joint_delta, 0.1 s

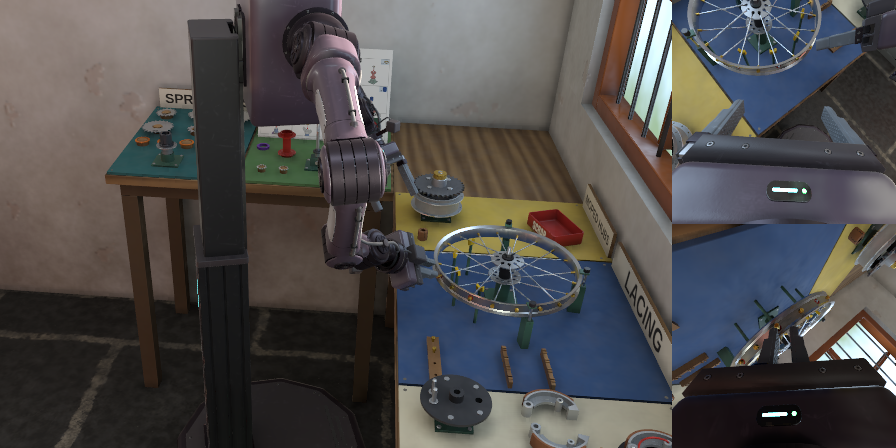R joints -16 77 -68 118 44 -3 -94, 307 -243 108, 78 35 -52, 1 82 57, 15. L joints 24 45 -80 131 -15 -51 48, 282 -49 176, 34 -56 -76, -86 -52 -1, 110. Torso joints 917. Base. Camera -196 -1453 952, 21 84 -50, 98 -22 4

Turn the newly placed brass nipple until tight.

R548579537603350332559500 L500500500500500501500500 B500500500
